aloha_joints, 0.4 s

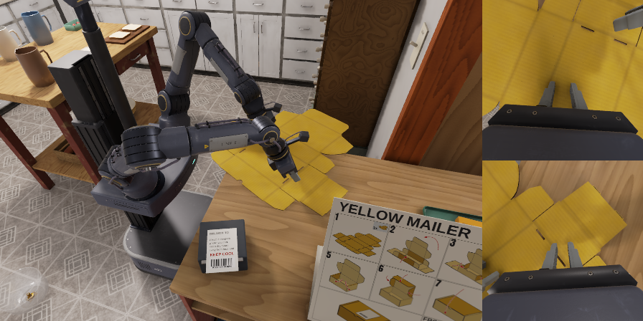R joints 6 43 37 76 -50 53 15, 631 -82 34, 42 20 -89, 42 -91 0, 20. L joints -27 28 -4 101 -33 36 28, 526 59 18, 44 -12 -89, -26 -97 0, 30. Torso joints 371. Base. Camera 668 -711 710, -23 68 -70, 96 28 -5
[-0.473, 0.480, -0.076, 1.760, -0.569, 0.631, 0.488, 0.27, 0.106, 0.752, 0.638, 1.333, -0.869, 0.933, 0.260, 0.18, 0.371, 0.000, 0.000, 0.000]

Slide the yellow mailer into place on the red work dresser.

[-0.471, 0.485, -0.080, 1.764, -0.568, 0.635, 0.492, 0.27, -0.001, 1.070, 0.710, 0.771, -0.864, 1.084, -0.119, 0.18, 0.371, 0.000, 0.000, 0.000]
